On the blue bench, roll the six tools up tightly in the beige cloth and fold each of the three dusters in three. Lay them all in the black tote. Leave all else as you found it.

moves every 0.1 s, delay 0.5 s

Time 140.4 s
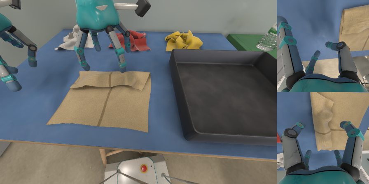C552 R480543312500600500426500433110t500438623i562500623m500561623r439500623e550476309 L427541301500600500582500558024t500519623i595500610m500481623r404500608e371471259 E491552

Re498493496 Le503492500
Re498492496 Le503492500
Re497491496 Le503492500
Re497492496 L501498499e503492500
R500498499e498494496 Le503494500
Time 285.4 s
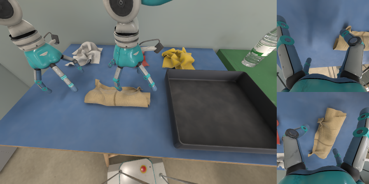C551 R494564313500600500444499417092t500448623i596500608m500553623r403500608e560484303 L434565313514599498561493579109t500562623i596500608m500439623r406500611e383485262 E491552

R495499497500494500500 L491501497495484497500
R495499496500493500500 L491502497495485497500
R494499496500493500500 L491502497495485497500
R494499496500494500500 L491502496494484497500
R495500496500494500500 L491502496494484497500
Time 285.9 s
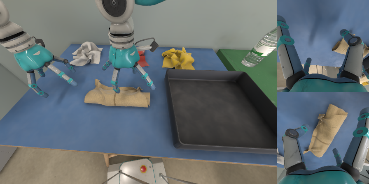C551 R491563311500600500455500411092t500448623i596500608m500553623r403500608e557484302 L429566312520598496534497594109t500562623i596500608m500439623r406500611e379486259 E491552

R495500496500494501500 L491502497495484497500
R494500496500494501500 L491502497495484496500
R494499496500494500500 L491502496495485496500
R494499496500493500500 L490503496495485497500
R494500496500493500500 L491503497495484497500
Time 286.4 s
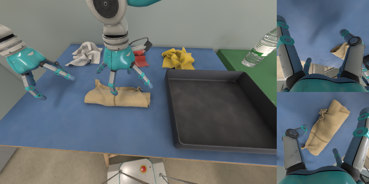C551 R488564310500600500466500406092t500448623i596500608m500553623r403500608e554484302 L424567310528596492504507600109t500562623i596500608m500439623r406500611e377488255 E491552

R494500496500494500500 L492502497495484497500
R494500496500494500500 L491502496495484497500
R494500496500494500500 L491502496495484497500
R494499496501494500500 L491502496495485497500
R495499496501494500500 L492502497495487497500
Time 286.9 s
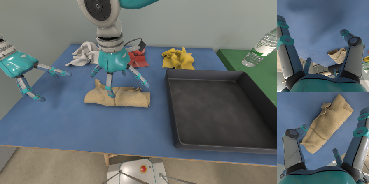C551 R485564308500600500479500402092t500448623i596500608m500553623r403500608e551485301 L419569309537593493475517595109t500562623i596500608m500439623r406500611e374490251 E491552

R496500497500495500500 L494501498496489498500
R497499498500497500500 L496501498497491498500
R498499498500498500500 L497500498498495499500
hold
hold
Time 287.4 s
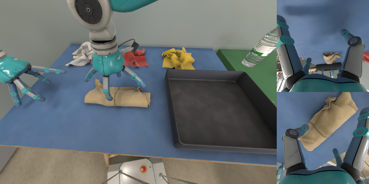C551 R481565306500600500491500400092t500448623i596500608m500553623r403500608e548485300 L414571307544590496448529580109t500562623i596500608m500439623r406500611e372491247 E491552

hold
Rt500499500i499500501m500501500r501500501
Rt500494501i494500505m500506501r507500506
Rt500487501i486500510m500513501r515500511
Rt500484500i480500513m500517500r521500513
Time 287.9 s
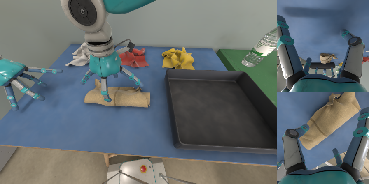C551 R480565306500600500495500400092t500448623i596500608m500553623r403500608e547485299 L412572307546589497442533575109t500562623i596500608m500439623r406500611e371492246 E491552

Rt500486499i482500510m500514499r518500510
Ri488500506
hold
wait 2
R500499499500503500500t500506500i494500500m500494500r506500500
R500500499500507500500t500505500
